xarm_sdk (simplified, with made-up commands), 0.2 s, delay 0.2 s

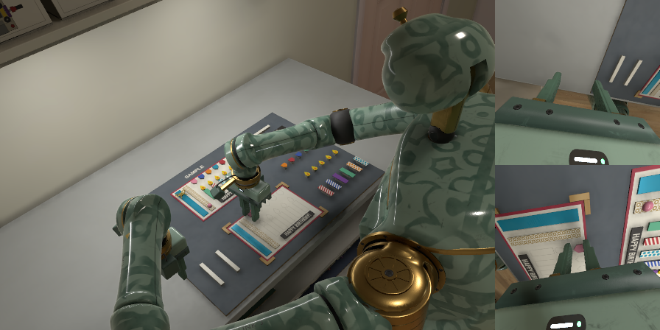R 485 -36 21, 0 1 -100, 98 -18 0, 22. L 494 270 109, 0 0 -100, -26 -96 0, 60. Base. Camera 35 591 893, 43 -60 -67, -85 -51 -8
right.set_servo_cartesian([485.4, -35.7, 20.9, -179.9, -0.3, 79.7])
right.set_gripper_position(168)
left.set_servo_cartesian([493.6, 269.6, 109.4, 179.8, 0.0, -15.3])
left.set_gripper_position(462)
base.move(0.0, 0.0, 0.0)

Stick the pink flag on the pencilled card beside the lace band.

right.set_servo_cartesian([486.8, -35.6, 26.7, -179.9, -0.3, 79.4])
left.set_servo_cartesian([493.7, 269.6, 109.3, 179.8, 0.0, -15.3])
base.move(0.1, 0.1, 0.0)
